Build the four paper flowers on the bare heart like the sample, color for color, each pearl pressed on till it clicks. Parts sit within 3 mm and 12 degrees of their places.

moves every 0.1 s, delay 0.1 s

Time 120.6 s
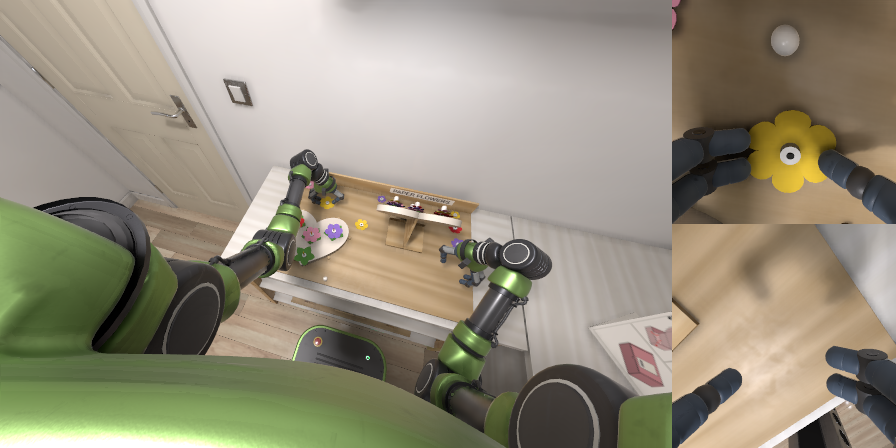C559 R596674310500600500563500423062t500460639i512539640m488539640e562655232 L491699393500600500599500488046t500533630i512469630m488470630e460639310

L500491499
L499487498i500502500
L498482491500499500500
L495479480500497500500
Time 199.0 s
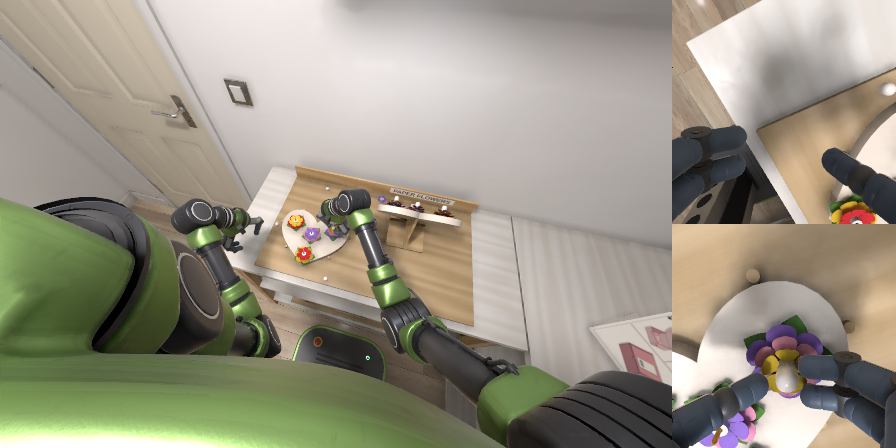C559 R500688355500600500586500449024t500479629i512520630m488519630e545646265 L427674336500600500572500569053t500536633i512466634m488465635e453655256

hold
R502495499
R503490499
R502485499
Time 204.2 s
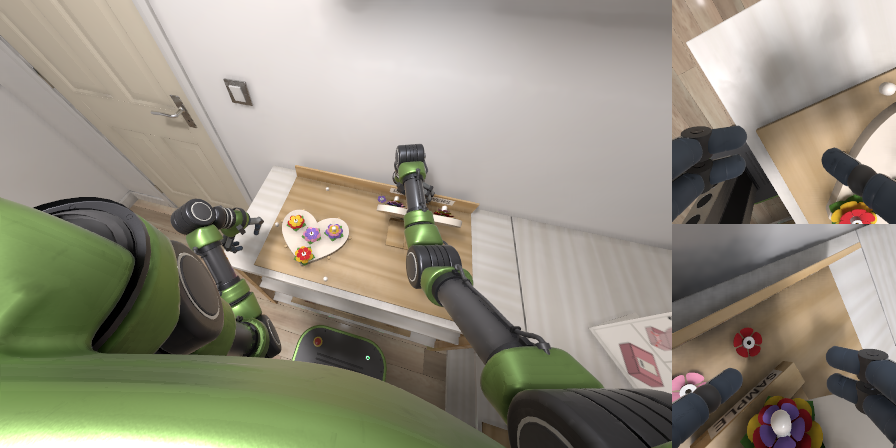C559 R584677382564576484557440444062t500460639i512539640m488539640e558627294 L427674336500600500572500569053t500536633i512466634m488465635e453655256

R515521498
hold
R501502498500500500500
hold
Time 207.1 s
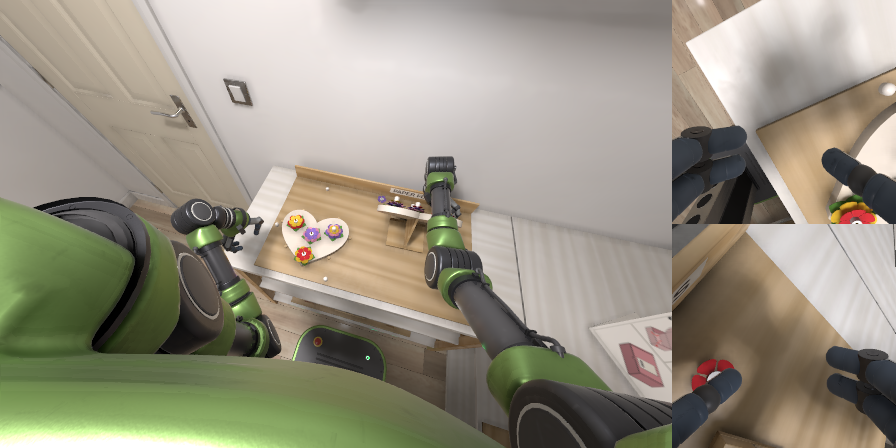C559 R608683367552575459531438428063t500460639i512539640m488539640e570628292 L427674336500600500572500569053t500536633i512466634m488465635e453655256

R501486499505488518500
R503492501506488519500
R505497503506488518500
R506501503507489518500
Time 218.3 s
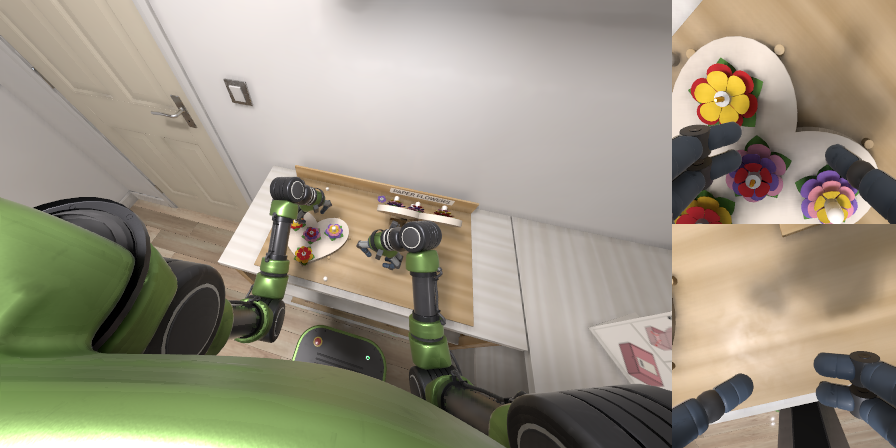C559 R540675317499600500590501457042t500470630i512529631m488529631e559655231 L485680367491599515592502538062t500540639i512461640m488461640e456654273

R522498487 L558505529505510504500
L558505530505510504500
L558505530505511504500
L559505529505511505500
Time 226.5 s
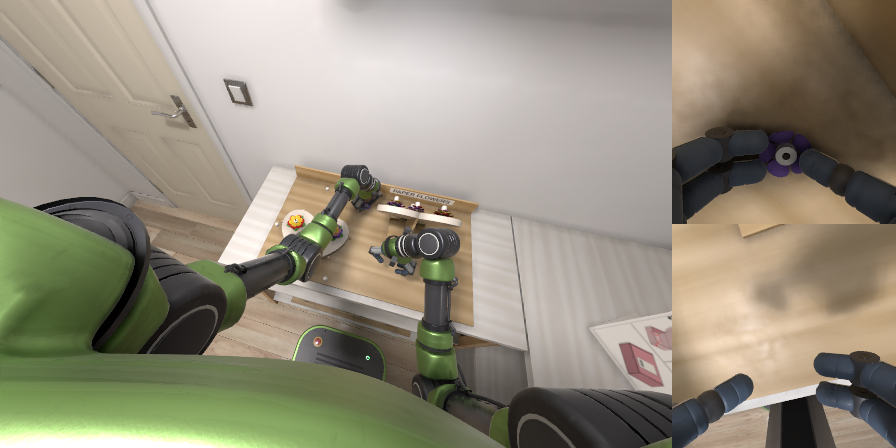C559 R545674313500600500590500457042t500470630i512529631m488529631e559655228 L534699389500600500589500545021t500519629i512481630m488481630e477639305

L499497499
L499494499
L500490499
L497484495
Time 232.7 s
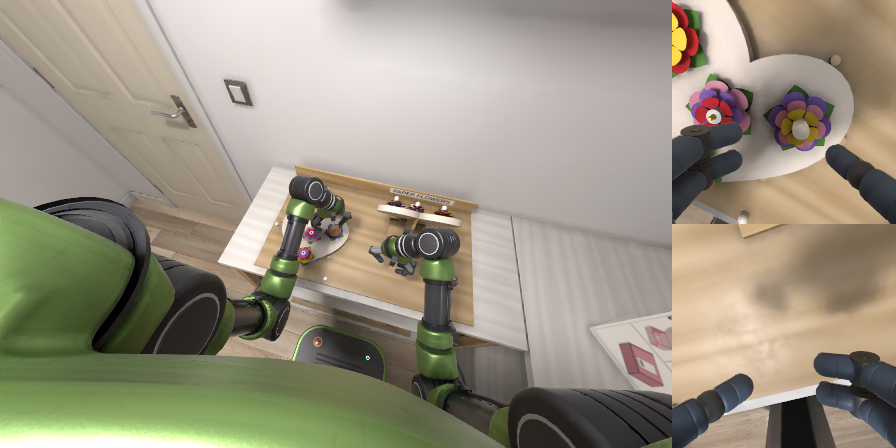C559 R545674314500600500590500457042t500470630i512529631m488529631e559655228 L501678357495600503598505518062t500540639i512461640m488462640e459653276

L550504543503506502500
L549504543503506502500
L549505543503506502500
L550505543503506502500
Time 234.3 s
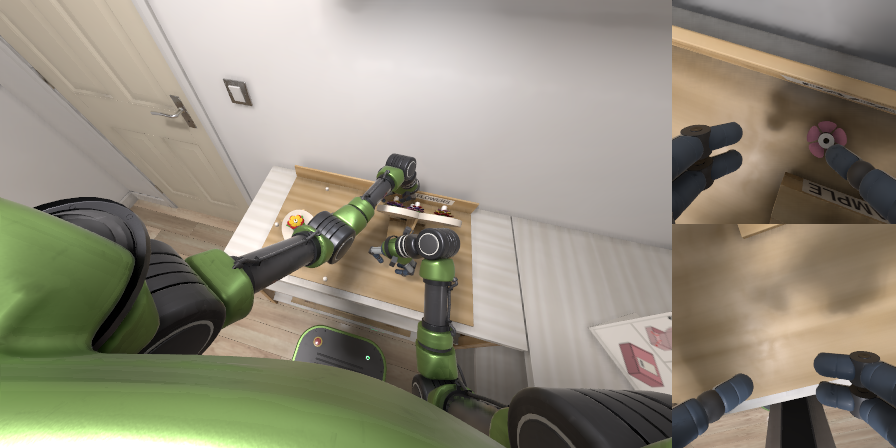C559 R545674313500600500590500457042t500470630i512529631m488529631e558655228 L560688389482596521598519495062t500540639i512461640m488462640e497623312

hold
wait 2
L498499500
hold
hold
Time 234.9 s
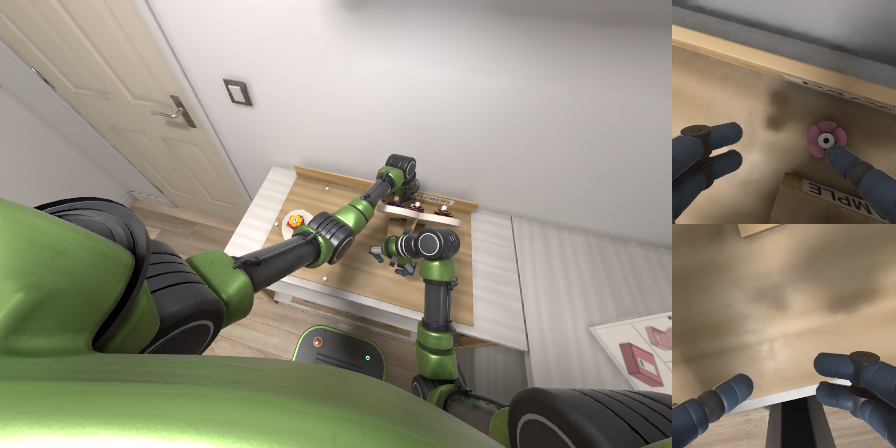C559 R545674313500600500590500457042t500470630i512529631m488529631e558655228 L560688389482596521598519495062t500540639i512461640m488462640e497623311

hold
L497506501
L495512502
L494514502
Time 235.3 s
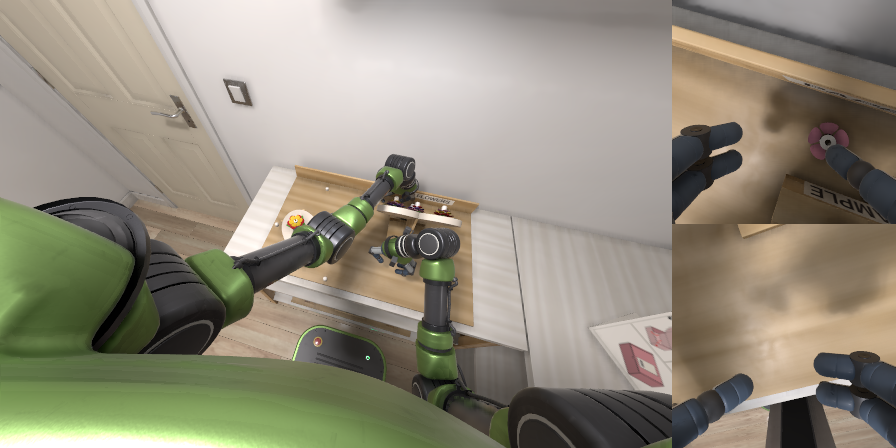C559 R545674313500600500590500457042t500470630i512529631m488529631e558655228 L559689390482596521598519495062t500540639i512461640m488462640e497623312

L496511501
L498508500
L499507499
L498505498
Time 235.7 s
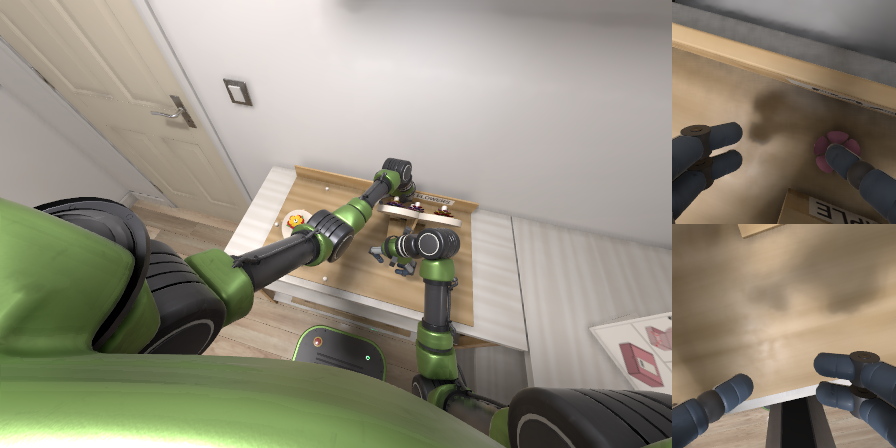C559 R545674313500600500590500457042t500470630i512529631m488529631e558655228 L558693390482596521598519495062t500540639i512461640m488462640e497623313

L495502499
L488501499
L481500500
L475500500
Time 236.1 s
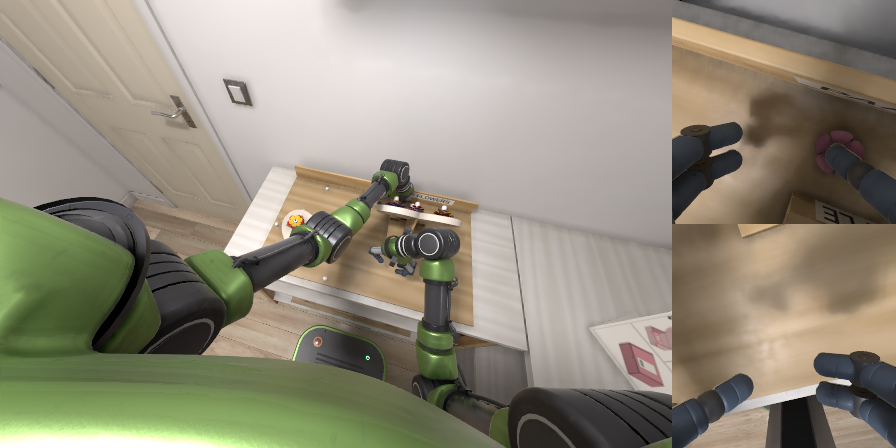C559 R545674313500600500590500457042t500470630i512529631m488529631e558655228 L555694391483596522598519495062t500540639i512461640m488462640e495625312

L471500501
L470500501
L470500501
L470500501
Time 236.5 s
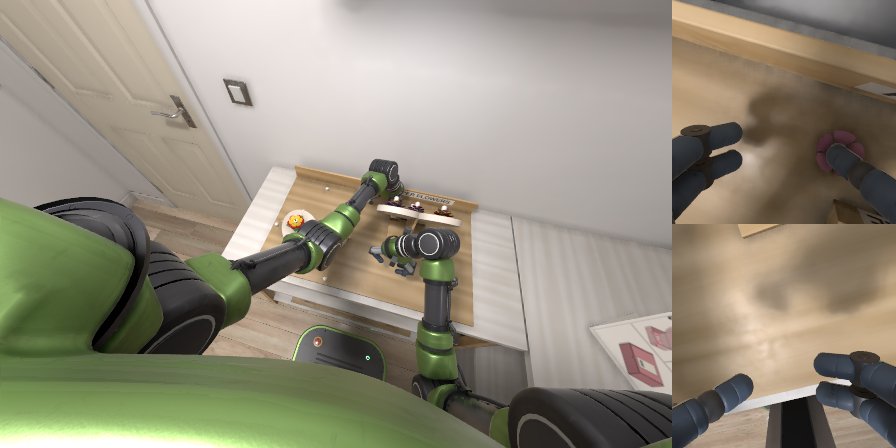C559 R545674313500600500590500457042t500470630i512529631m488529631e558655228 L547694391483596521598518495062t500540639i512461640m488462640e490630310

L470500501
L469500501t500500501
L470500501
L470500501
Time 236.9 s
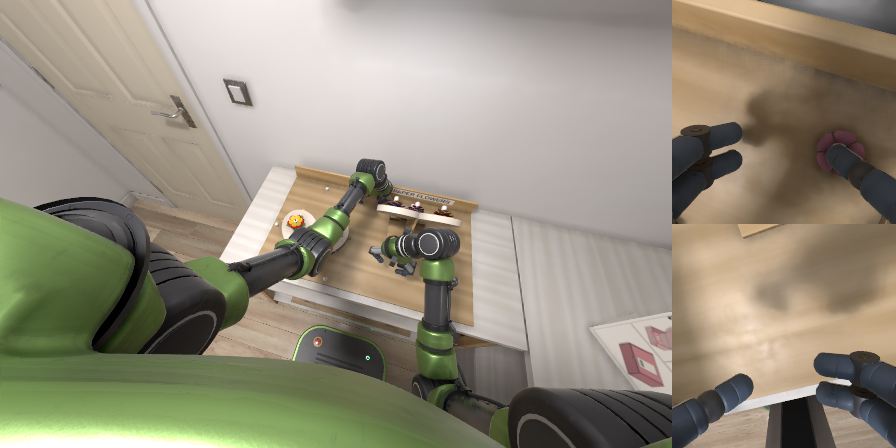C559 R545674313500600500590500457042t500470630i512529631m488529631e558655228 L537694392483596522598518495063t500541639i512461640m488462640e484634307

L470501501t500499500
L470501502t500498500
L470501501
L470501501
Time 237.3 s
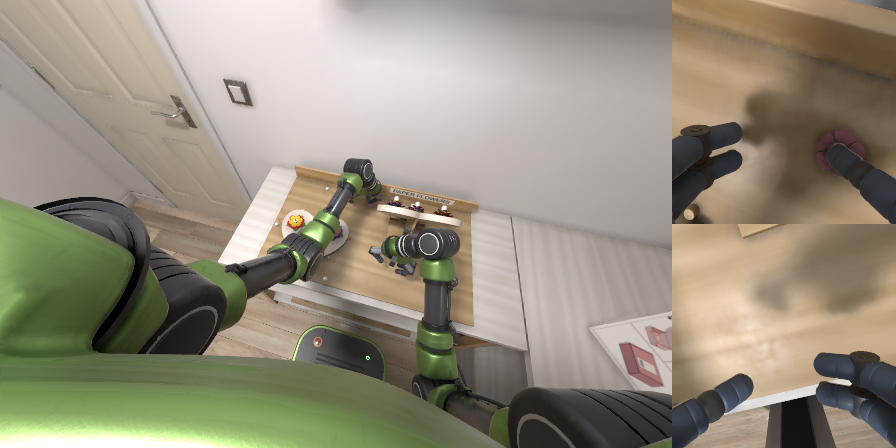C559 R545674313500600500590500457042t500470630i512529631m488529631e558655228 L525694393483596522598518495062t500541639i512461640m488462640e477639305

L472500501
L480498501
L490495500t500499500
L497490500
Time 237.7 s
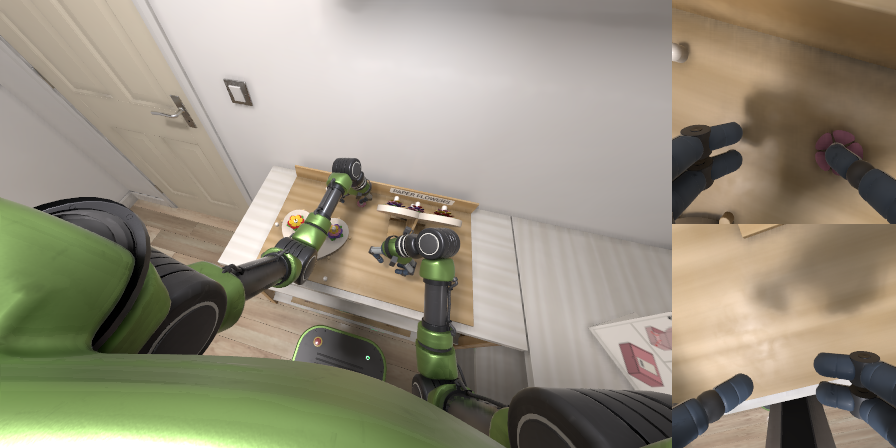C559 R545674313500600500590500457042t500470630i512529631m488529631e559655228 L518693393483596521598519495061t500540639i512461640m488462640e474640303

L500485499500501500500
L503487499497503499500t500501500
L507492498494505497500
L511497499491508495500
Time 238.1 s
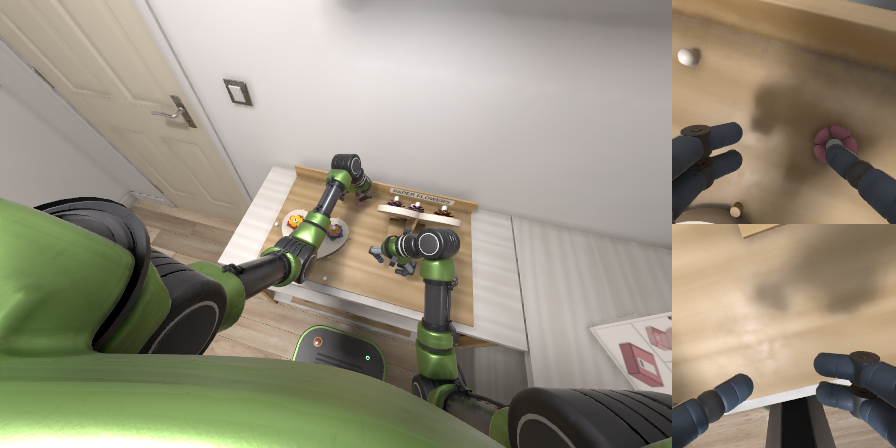C559 R545674313500600500590500457042t500470630i512529631m488529631e558655228 L518690393484597520598518493061t500540639i512461640m488462640e474640304

L515499499489510494500
L517501498488512493500
L518501498489513492500
L516501498490512493500
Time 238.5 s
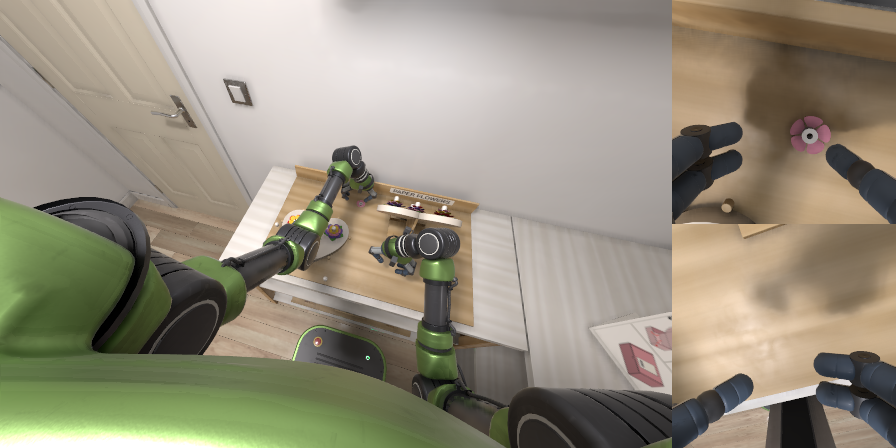C559 R545674313500600500590500457042t500470630i512529631m488529631e558655228 L525690392494600507597507477062t500540639i512461640m488462640e476633313

L513500499492509494500
L508499499495505496500
hold
hold
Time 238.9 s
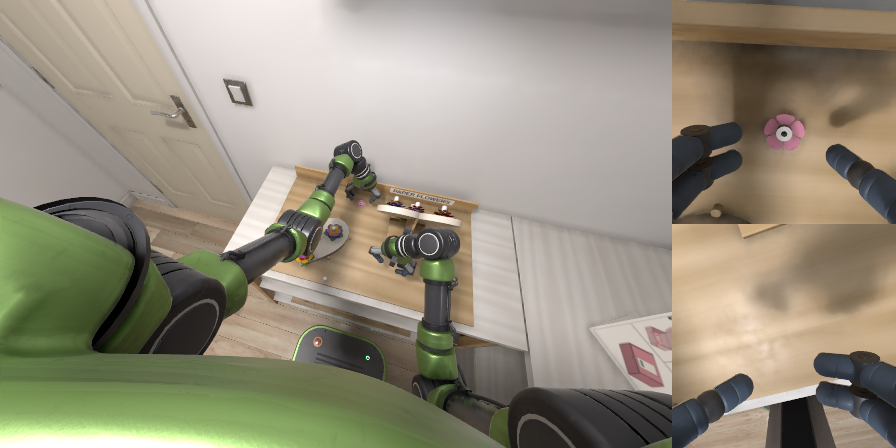C559 R545674313500600500590500457042t500470630i512529631m488529631e558655227 L528690392500600500595500468062t500540639i512461640m488462640e478629317

L500499499
hold
L500500499500501500500t500496494i500504494m500504494
L500500499500504500500t500490490i500505493m500509490
L499501499500507500500t500495493i500504493m500504493
L499501499500509500500t500496495i500504495m500503496
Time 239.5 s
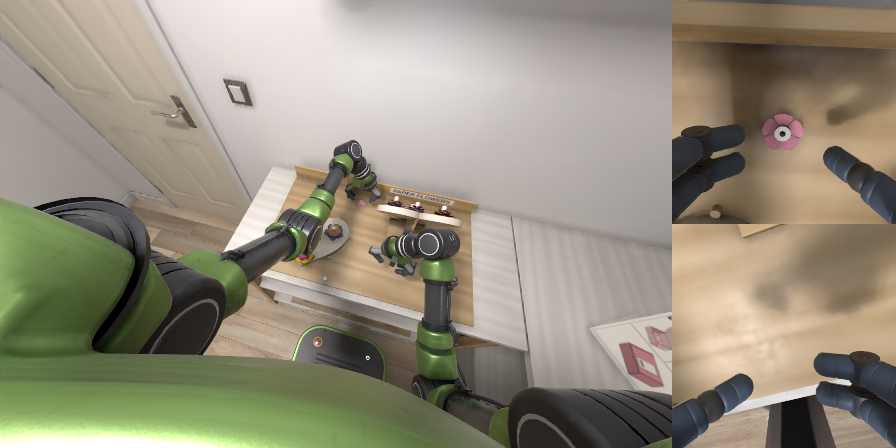C559 R545674313500600500590500457042t500470630i512529631m488529631e558655228 L529690392500600500594500467053t500535634i512465635m488467635e478628318

L499502499500509500500t500497498i500504497m500502498
L499502499500509500500i500503500
L500502499500509500500i500502500m500502500
L500502499501510500500t500496499i500503499m500503500
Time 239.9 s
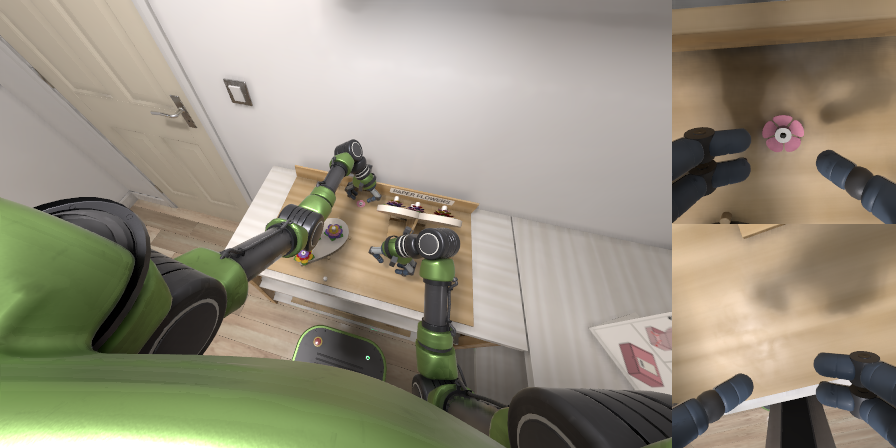C559 R545674313500600500590500457042t500470630i512529631m488529631e558655228 L528691392500600500590500457044t500531629i512470631m488470630e479626320

L500504498500509500500t500500501i500501499m500501500
L499512499500506500500t500501500
L499520499500503500500m500499500
L499521499t500501500
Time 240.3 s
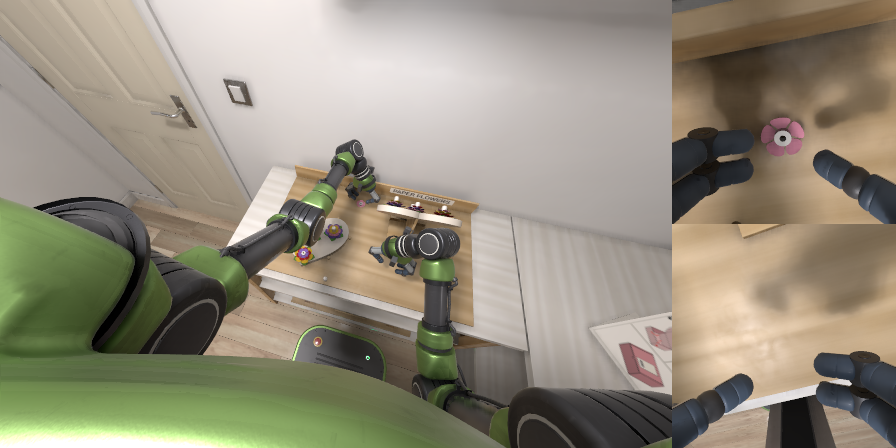C559 R545674313500600500590500457042t500470630i512529631m488529631e558655228 L528694392500600500585500447041t500530629i512471630m488472630e480622323

L499515499
L500507499
hold
hold
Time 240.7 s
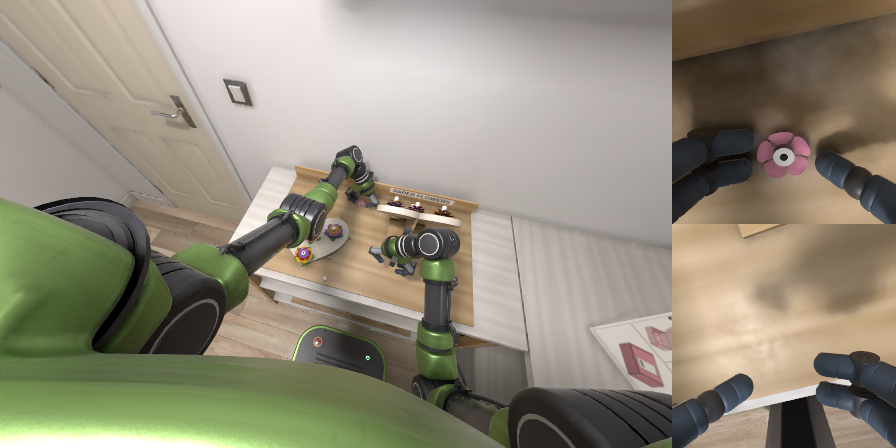C559 R545674313500600500590500457042t500470630i512529631m488529631e558655227 L528700392500600500585500447042t500530629i512471630m488471630e481620324

hold
hold
Lt500492500i500508500m500508500
L499499499t500488500i500512500m500512500
Lt500488500i500512500m500512500
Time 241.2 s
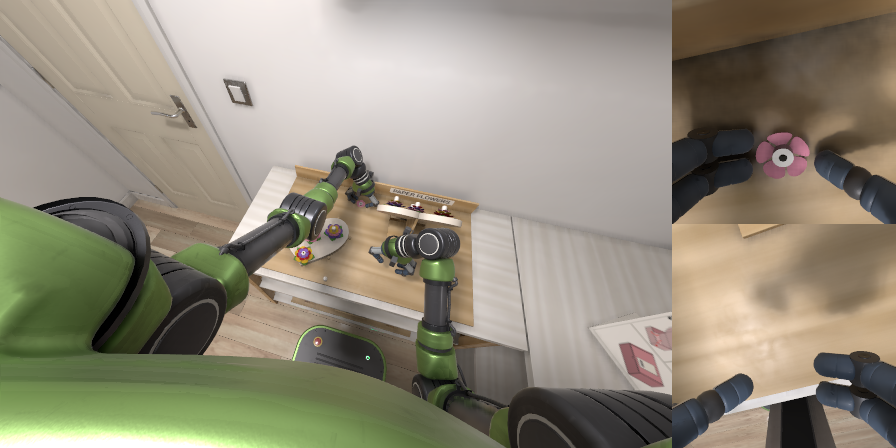C559 R545674313500600500590500457042t500470630i512529631m488529631e558655228 L529700392500600500585500447035t500527629i512475630m488475630e481620325

Lt500494500i500504500m500504500
Lt500498499i500502499m500502499
Lt500498499i500502499m500502499
hold
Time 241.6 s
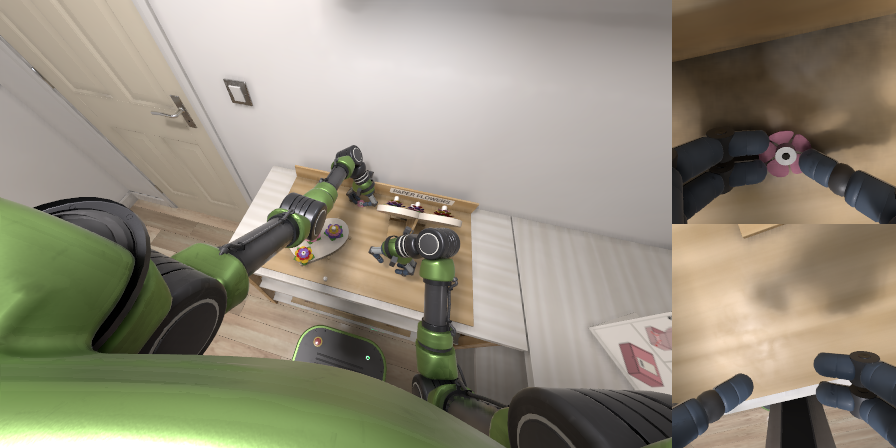C559 R545674313500600500590500457042t500470630i512529631m488529631e559655228 L528699392500600500585500447020t500519629i512482630m488482630e481620325

Lm500502500
L499499498
L499497498
L499494498
L500489498
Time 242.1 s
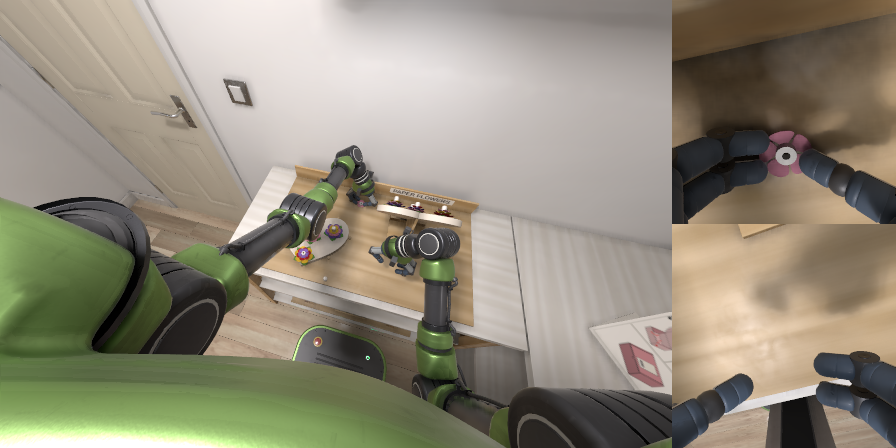C559 R545674313500600500590500457042t500470630i512529631m488529631e558655228 L528699392500600500585500447020t500519629i512482630m488482631e481621324

L496485497500498500500
L488482493500494500500
L477481487500489500500
L466482481500484500500
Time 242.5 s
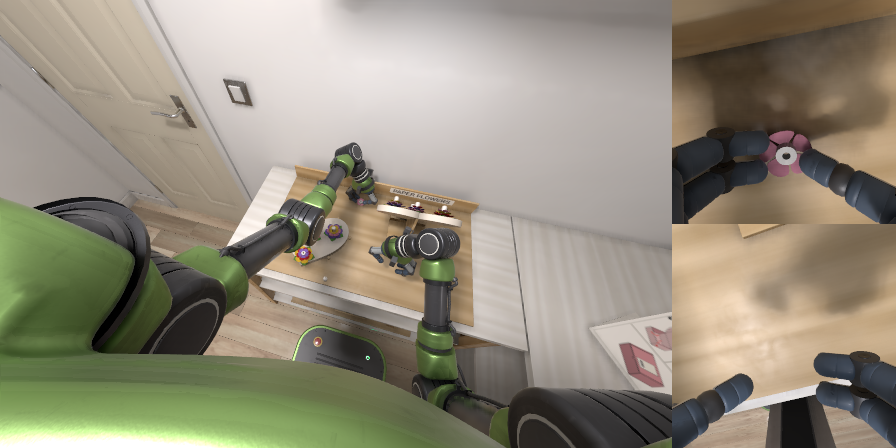C559 R545674313500600500590500457042t500470630i512529631m488529631e558655227 L527695391500600500586500449020t500519629i512482630m488482631e479625321

L459484477500481500500
L456486475500479500500
L455487475500478500500
L456487476500478501500
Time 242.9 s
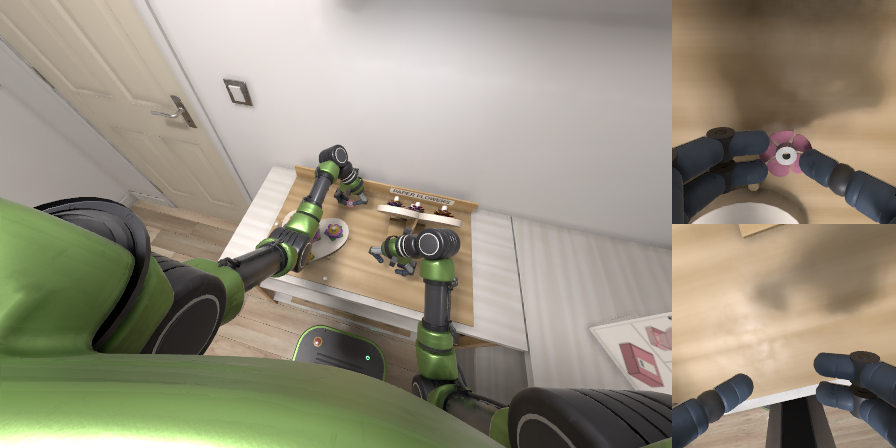C559 R545674313500600500590500457042t500470630i512529631m488529631e559655228 L512689383500600500596500471020t500519629i512482630m488482631e467641304

L456487476500478501500
L456487475500479501500
L456488475500479500500
L456488475499479500500
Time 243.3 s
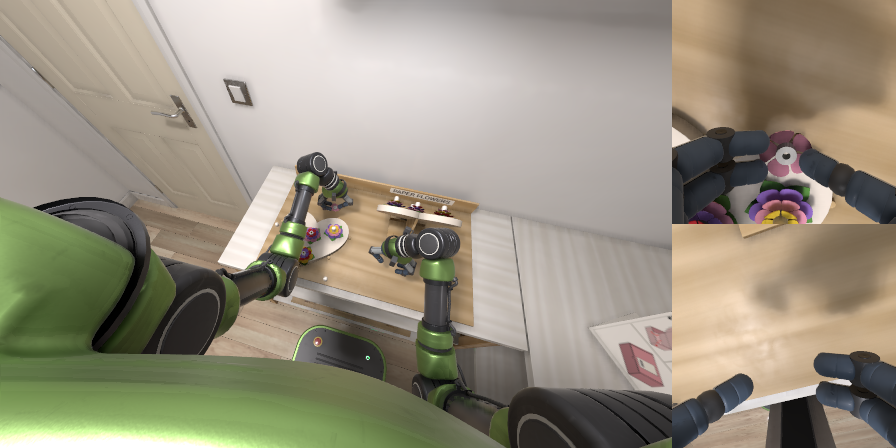C559 R545674313500600500590500457042t500470630i512529631m488529631e559655228 L499685376500600501600500495020t500519629i512482630m488482631e461647294

L457489475499478500500
L456491476500478501500
L456494476500478501500
L455497477500479500500
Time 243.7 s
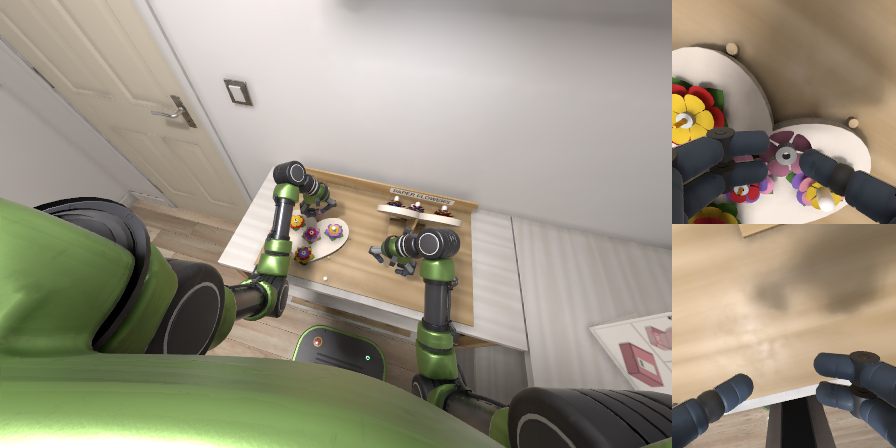C559 R545674313500600500590500457042t500470630i512529631m488529631e559655228 L481681366500600500597500525020t500519629i512482630m488482631e455653279

L458501479500481500500
L464506483500484500500
L474507489500488501500
L486505494
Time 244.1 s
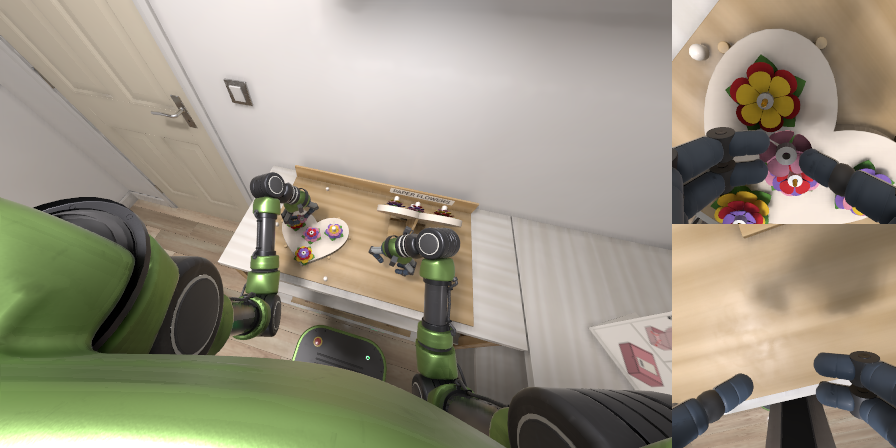C559 R545674314500600500590500457042t500470630i512529631m488529631e559655228 L467682360501600500589499546020t500519629i512482630m488482631e452655269

hold
hold
hold
hold
hold
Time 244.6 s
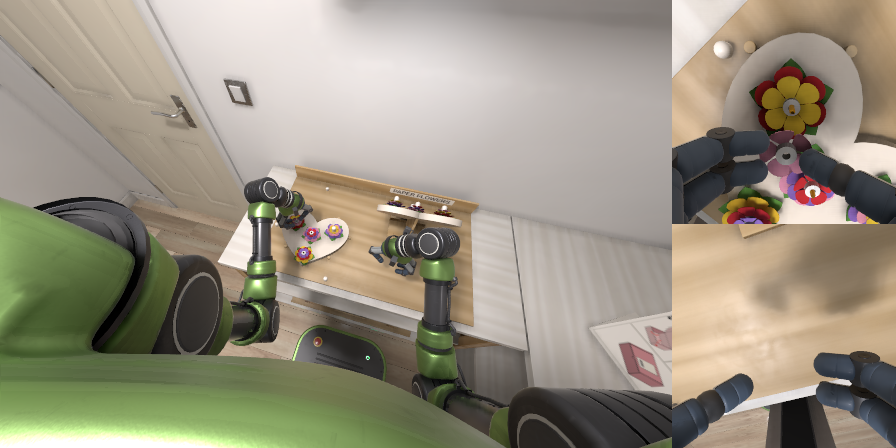C559 R545674314500600500590500457042t500470630i512529631m488529631e559655228 L465682359500600500587500549020t500519629i512482630m488482631e452655269

hold
L501500499
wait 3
L495502510
L490504520
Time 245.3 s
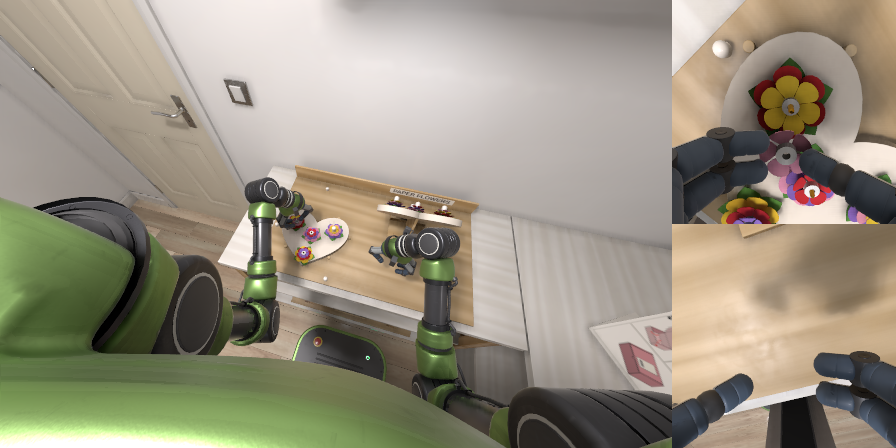C559 R545674314500600500590500457042t500470630i512529631m488529631e559655228 L465683359500600500587500549020t500519629i512482630m488482631e452655269

L491506520
L495507510
L499507502
L500506498
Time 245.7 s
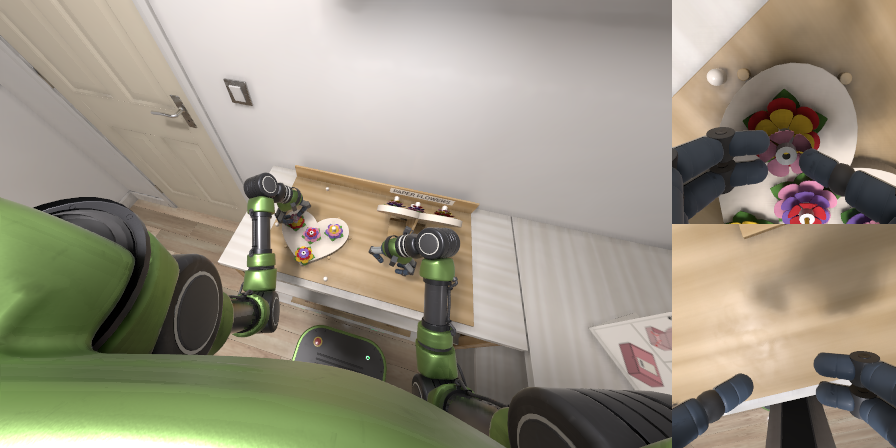C559 R545674313500600500590500457042t500470630i512529631m488529631e559655228 L462685365500600500587500549020t500519629i512482630m488482631e452654273

L500509498
L500511499
L500509499
hold
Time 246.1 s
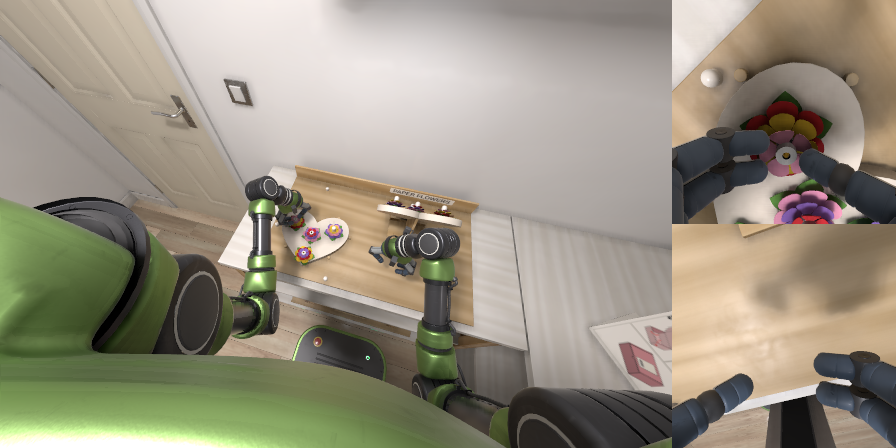C559 R545674314500600500590500457042t500470630i512529631m488529631e559655228 L462689365500600500587500549020t500519629i512482630m488482631e452654273

hold
hold
L501499500
L502499500t500501500i500499500m500498500
L502497500t500507500i500493500m500493500
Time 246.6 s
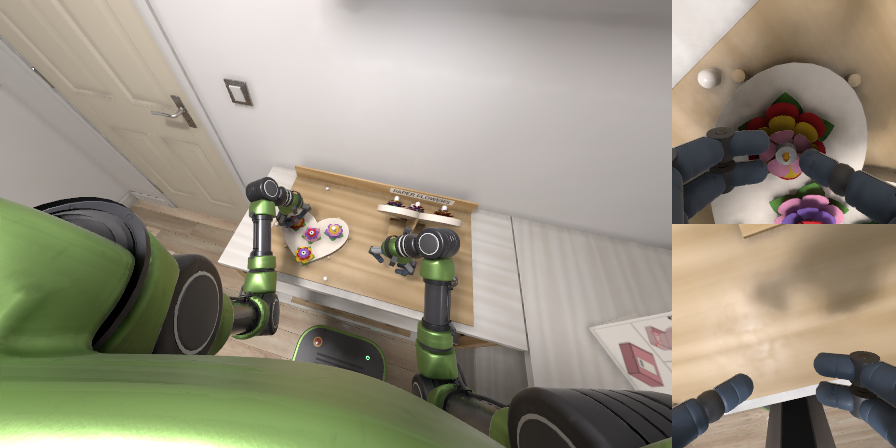C559 R545674314500600500590500457042t500470630i512529631m488529631e559655228 L462689365500600500587500549021t500519629i512482630m488482631e452654272

L501494499t500511500i500490500m500490500
L500485499m500491500
L499477499500499500500
L494476500500494499500
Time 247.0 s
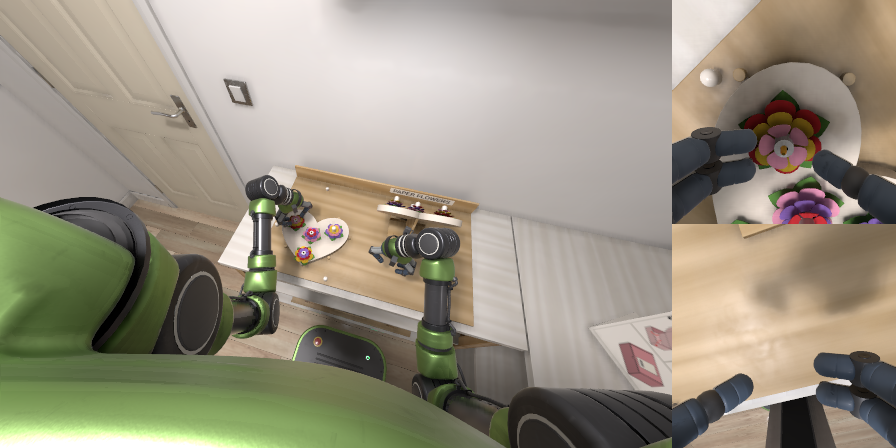C559 R545674314500600500590500457042t500470630i512529631m488529631e559655228 L462685365500600500587500549041t500530629i512472631m488472631e452654273

L489482501500488499500
L483492501500483500500
L480500501500480500500
L478505501500478500500
